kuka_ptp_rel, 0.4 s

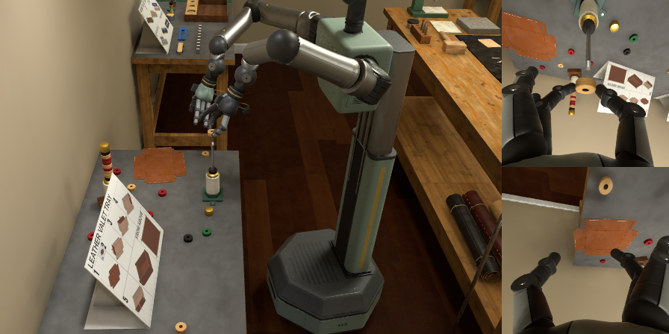R joints 92 56 -106 108 -58 -21 42, 591 -282 183, 41 4 -91, -9 100 0, 79, tips 0 -49 145, 23 102 130, 0 47 147, -23 103 129. L joints 119 9 -118 112 -70 -11 110, 561 44 301, 52 10 -85, -16 99 2, 27, tips 0 24 145, 23 -77 145, 0 -21 146, -23 -81 144. Torso joints 810. Base. Camera 799 1617 1291, -19 -79 -59, -98 21 4

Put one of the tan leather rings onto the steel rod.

R: PTP_REL {A1 -0.04, A2 0.14, A3 -0.02, A4 0.05, A5 0.11, A6 -0.01, A7 -0.11}
R: GRIP(79.6)
L: PTP_REL {A1 -0.74, A2 -0.37, A3 -0.27, A4 -0.08, A5 0.06, A6 -0.76, A7 0.35}
L: GRIP(12.3)
